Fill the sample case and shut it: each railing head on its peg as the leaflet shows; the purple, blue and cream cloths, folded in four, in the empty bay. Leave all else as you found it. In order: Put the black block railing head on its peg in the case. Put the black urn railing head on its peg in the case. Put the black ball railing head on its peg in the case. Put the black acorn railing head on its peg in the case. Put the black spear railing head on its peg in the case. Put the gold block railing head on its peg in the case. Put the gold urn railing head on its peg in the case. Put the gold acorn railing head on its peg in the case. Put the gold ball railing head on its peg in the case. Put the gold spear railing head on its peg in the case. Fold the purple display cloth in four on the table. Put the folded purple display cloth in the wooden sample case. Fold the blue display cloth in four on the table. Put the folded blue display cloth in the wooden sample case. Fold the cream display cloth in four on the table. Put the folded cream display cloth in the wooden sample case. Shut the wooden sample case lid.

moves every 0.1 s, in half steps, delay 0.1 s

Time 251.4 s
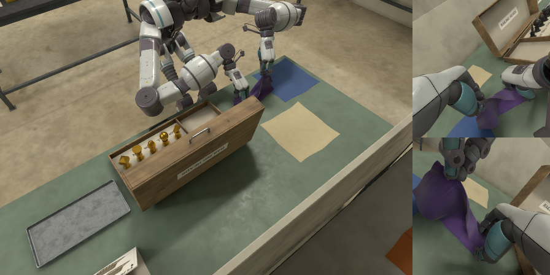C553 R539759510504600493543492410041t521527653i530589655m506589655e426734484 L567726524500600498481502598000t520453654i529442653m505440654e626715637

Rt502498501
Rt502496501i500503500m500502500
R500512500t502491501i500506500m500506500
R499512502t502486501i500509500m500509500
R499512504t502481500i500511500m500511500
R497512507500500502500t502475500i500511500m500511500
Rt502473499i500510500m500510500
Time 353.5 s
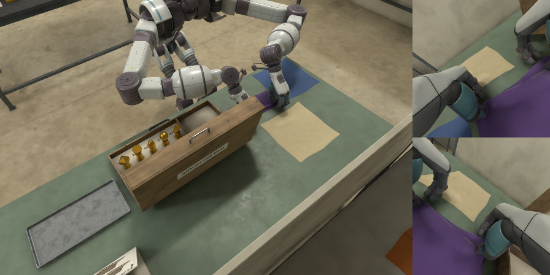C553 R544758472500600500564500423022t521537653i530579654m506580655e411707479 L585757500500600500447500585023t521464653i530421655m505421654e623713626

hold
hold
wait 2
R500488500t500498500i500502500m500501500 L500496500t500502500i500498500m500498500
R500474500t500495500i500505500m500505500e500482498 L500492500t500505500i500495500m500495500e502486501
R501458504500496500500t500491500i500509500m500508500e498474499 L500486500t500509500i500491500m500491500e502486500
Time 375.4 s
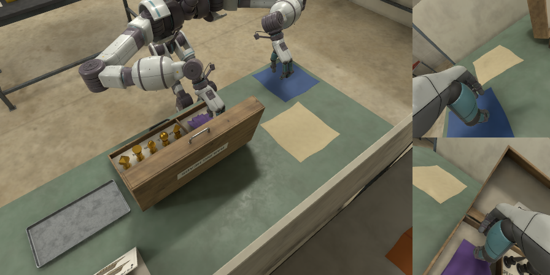C553 R505738461500600500559500419041t521527654i530589655m506589654e374696489 L589734532500600500441500581042t521473653i530411655m505411654e629701654

R571490574e574484473 L525500519
R569492574e576488474 L533500527
R569490574e583490477 L541498536
R569492576e585492478 L544500541
R571492576e590488481 L549500542
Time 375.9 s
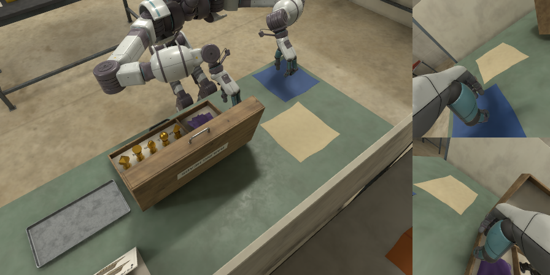C553 R523734481500600500559500419041t521527654i530589655m506589654e394693482 L596734538500600500441500581042t521473653i530411655m505411654e629702663

R571496574e597486486 L551502544
R570496572e598488490 L551500542
R570498572e599490493 L551500542
R572504570e604494498 L549500542
R575510567e605496502 L549500542
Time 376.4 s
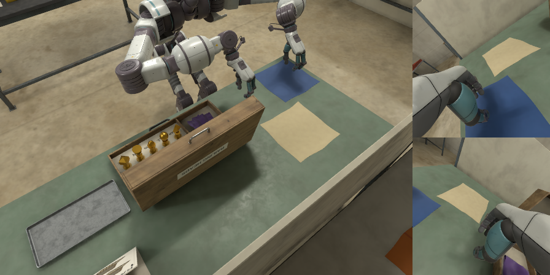C553 R542733502500600500559500419041t521527654i530589655m506589654e419690479 L609734549500600500441500581042t521473653i530411655m505411654e627701680

R577516566e604500507 L549504542
R577520564e603506511 L549510542
R575522565500498500500e598506514 L544518541
R575522565e597506519 L540526538500498500500
R577520564e596504523 L532528534
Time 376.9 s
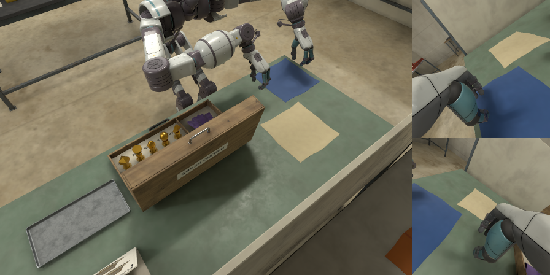C553 R563737520499600500559500419041t521527654i530589655m506589654e447690481 L622737561500600500441500581042t521473653i530411655m505411654e624700695

R574522561500498498500e593508528 L527524527
R566518554e580510527 L519518520500498500500
R554516547e567510525 L511514514
R539510534e548504520 L503508505
R525508521
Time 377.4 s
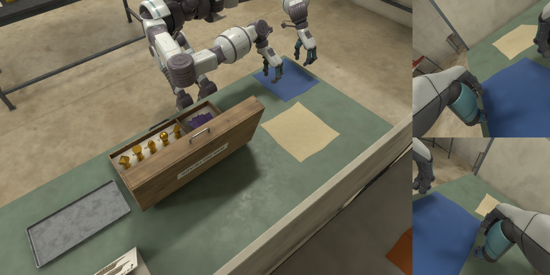C553 R581742535500600500560500420041t521527654i530589655m506589654e471692489 L629742568499600500440500580042t521473653i530411655m505411654e621701703

R512504509
hold
hold
hold
R500504500 L500506500
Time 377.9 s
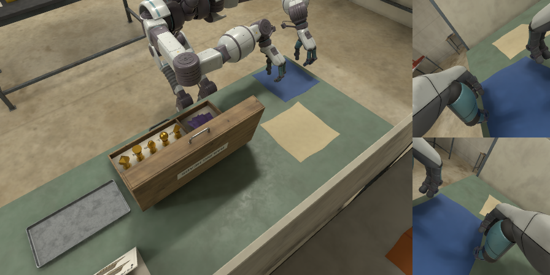C553 R584743538500600500560500420041t521527654i530589655m506589654e475692490 L629743568500600500440500580042t521473653i530411655m505411654e621701704

R500512500 L500512500500502500500
R500522500500502500500 L500522500500504500500
R500528498500504500500 L500528498500504498500
R500532498 L498530499500504498500
R500532498500502500500 L498530499500504500500
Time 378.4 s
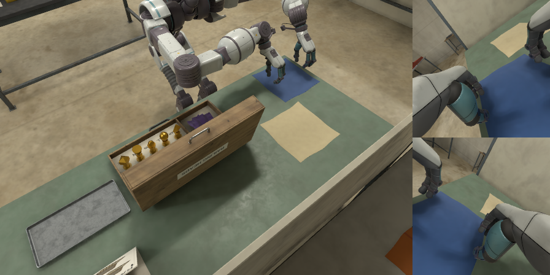C553 R584747538500600500559500419041t521527654i530589655m506589654e475695490 L629747568500600500442500581042t521473653i530411655m505411654e620702704

R500528500500502500500e502510501 L500528500
R500526500500502500500e502506501 L500526500498502500500
R500524500 L498524500
R500522500 L498522500500502500500
R500518500 L500520498
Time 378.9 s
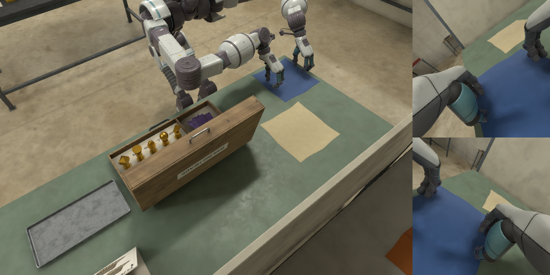C553 R584755538500600500558500418041t521527654i530589655m506589654e476698491 L628754568500600500444500583042t521473653i530411655m505411654e620703705

R500518500 L500518500
R500516500 L500514500
R500512500 L500512500
R500508500 L500510500
R500510498 L500510500
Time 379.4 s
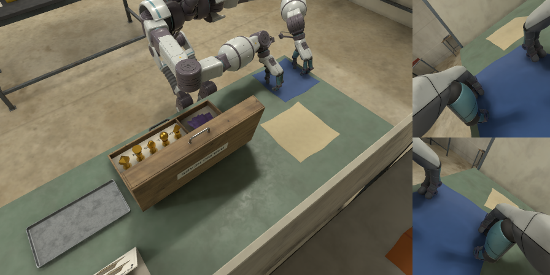C553 R584759538500600500558500418041t521527654i530589655m506589654e476701491 L628758567500600500444501583042t521473653i530411655m505411654e620704705

Rt500499500
Rt500498500
Lm501499500
R500510500
Rt500501500i500499500m500498500 Lt500499500i500502500m500501500
Rt500505500i500495500m500495500 Lt500495500i500505500m500505500
Rt500508500i500492500m500492500 Lt500492500i500509500m500509500
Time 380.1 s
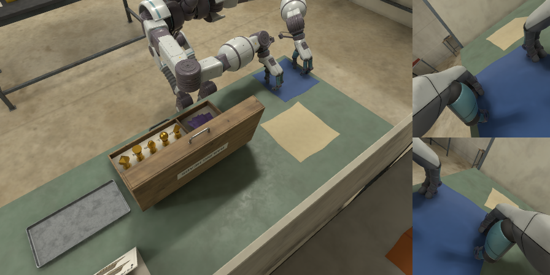C553 R584759538500600500558500418040t521528653i530588655m506588654e475701491 L628758567501600499444501583041t521473653i530412655m506411654e620704705

R501510498t500510500i500495500m500495500 Lt501490500i500505500m500510500
Rt500505500i500495500m500495500 Lt501496500i500505500m500504500
Rt500504500i500496500m500496500 Lt500496500i500504500m500503500
Rt501503499i500498499m500499499 Lt500496500
Rt502514497i500492498m500496499 Lt501492498i500505498m500503499
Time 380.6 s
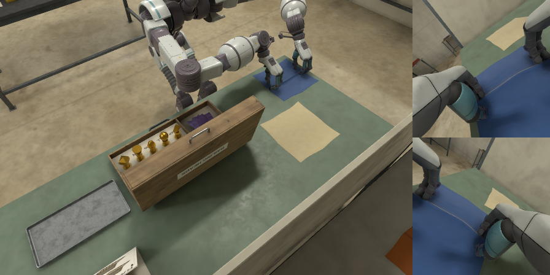C553 R584759538500600500558500418026t521534653i530580655m506580654e476701491 L628758567500600499444501583026t521466653i529420655m506421654e620704705

Rt503524493i500487496m500493498 Lt502481495i500511497m500507498
Rt503524493i500486496m500492498 Lt502478494i500513496m500508498
Rt501515495 Lt502485496i500509498
Rt500505499i500496499 Lt500496499i500503499
Rt499500501i500499501m500500501 Lt500501501i500501501m500500501
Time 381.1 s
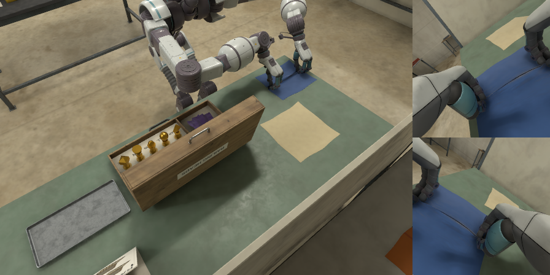C553 R584760538500600500558500418000t523551649i530570652m506572652e476702491 L628759567500600500444501583000t523450650i530430652m506429652e620704705

Rt499497502i500500501 Lt499503501i500499501m500499501
Rt499496502i500501501m500501501 Lt499505501
Rt499496501m500500501 Lt499504501i500498501m500499501
Rt499495501i500502501m500501501 Lt500504501i500497501
Lt500504502
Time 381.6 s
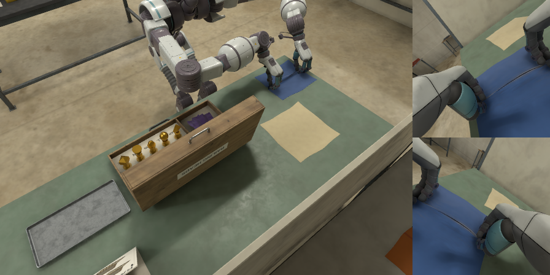C553 R584760538501600500558499418002t522549651i530570653m506572653e476702491 L628759567500600499444501583004t522454651i530430653m506429653e620704705

Rt500495502i500503501 Lm500499501
Lt500504501i500497501
Rt500495502i500503501 Lt500504501
Rm500501501 Li500498501
hold
Rt500501500i500498500m500499500 Lt500498500i500501500m500501500
R500508500t501510497i500492498m500496499 Lt501489497i500506498m500503499
Rt502519493i499487495m501493497 Lt502481494i500512496m500506498
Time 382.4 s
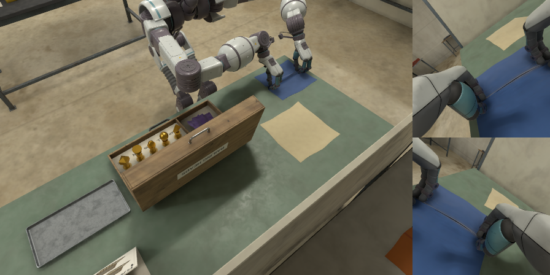C553 R584759538501600500558499418005t522546652i530572654m506573654e475702491 L628759567500600499444501583006t522455652i529429653m506429653e620704705

Rt502520492i499487495m501493497 Lt502480492i500513495m500507497
Lt502483493m500505498
hold
L500504500i499512496
Ri500487495m500496499 Lt501483494m500503500
Lt502482493i499513495
Li500513495m500503499
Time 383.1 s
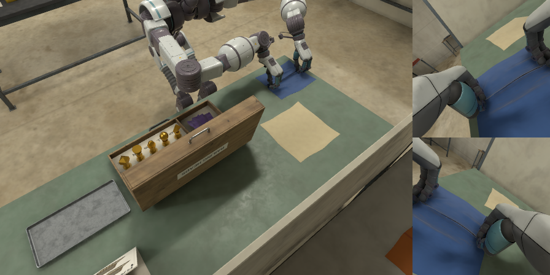C553 R584760538501600500558499418000t522551651i529569653m506567652e476702491 L628759567500600499444501583000t522450651i529432653m506436652e620704705

Rt502518493 Lt502481493i500514495m500503499
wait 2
Ri500486495 Lt502480492i499515494m501504498
hold
R500504498
R500502500m500496499 L500502500
R500496500t502519493 L500496500
R500490500 L500490500
